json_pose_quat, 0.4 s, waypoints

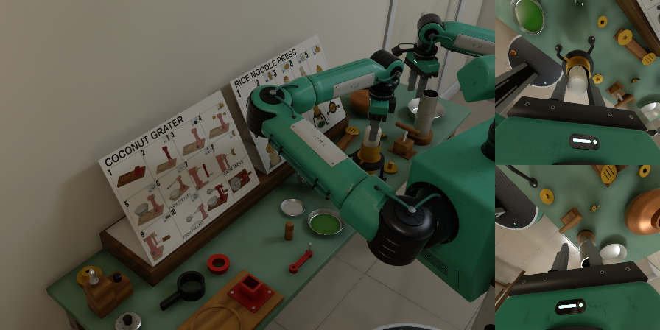R 543 -348 224, 1 1 -100, 97 -25 1, 35. L 462 -84 219, 1 0 -100, 71 -71 0, 38. Base. Camera -373 916 1111, 64 -44 -63, -56 -83 0
{"right": {"position": [0.543, -0.348, 0.224], "rotation": [0.000, 0.791, 0.612, 0.005], "gripper": 0.035}, "left": {"position": [0.462, -0.084, 0.219], "rotation": [0.000, -0.924, -0.382, -0.005], "gripper": 0.038}, "base": [0.000, 0.000, 0.000]}

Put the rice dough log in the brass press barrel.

{"left": {"position": [0.462, -0.084, 0.195], "gripper": 0.036}}
